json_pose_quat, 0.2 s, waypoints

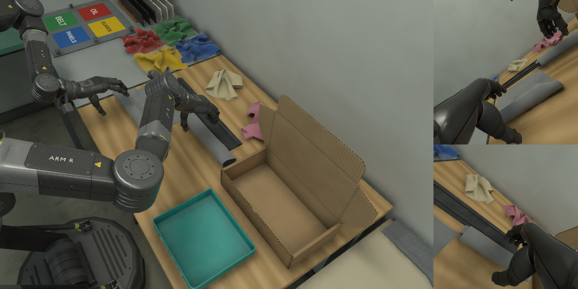R 564 -121 92, 0 0 -100, 100 2 0, 71, tips 15 4 124, 21 90 126, 4 90 125, -13 91 122, -27 92 108. L 383 131 74, 43 1 -90, -90 -1 -43, 88, tips 15 5 125, 21 -98 126, 4 -98 126, -12 -99 122, -28 -99 105. Base. Camera 211 -774 841, 36 55 -76, 84 -55 0
{"right": {"position": [0.564, -0.121, 0.092], "rotation": [0.000, -0.701, -0.714, -0.001], "gripper": 0.071, "thumb": [0.015, 0.004, 0.124], "index": [0.021, 0.090, 0.126], "middle": [0.004, 0.090, 0.125], "ring": [-0.013, 0.091, 0.122], "little": [-0.027, 0.092, 0.108]}, "left": {"position": [0.383, 0.131, 0.074], "rotation": [0.156, -0.695, 0.684, -0.154], "gripper": 0.088, "thumb": [0.015, 0.005, 0.125], "index": [0.021, -0.098, 0.126], "middle": [0.004, -0.098, 0.126], "ring": [-0.012, -0.099, 0.122], "little": [-0.028, -0.099, 0.105]}, "base": [0.000, 0.000, 0.000]}

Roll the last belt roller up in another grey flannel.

{"right": {"position": [0.577, -0.144, 0.087], "rotation": [0.000, -0.698, -0.716, -0.001], "gripper": 0.085, "thumb": [0.015, -0.003, 0.124], "index": [0.021, 0.097, 0.126], "middle": [0.004, 0.097, 0.125], "ring": [-0.013, 0.097, 0.122], "little": [-0.028, 0.097, 0.106]}, "left": {"position": [0.369, 0.114, 0.066], "rotation": [0.184, -0.689, 0.677, -0.182], "gripper": 0.096, "thumb": [0.015, 0.013, 0.124], "index": [0.021, -0.106, 0.125], "middle": [0.004, -0.106, 0.126], "ring": [-0.012, -0.107, 0.122], "little": [-0.029, -0.105, 0.102]}}
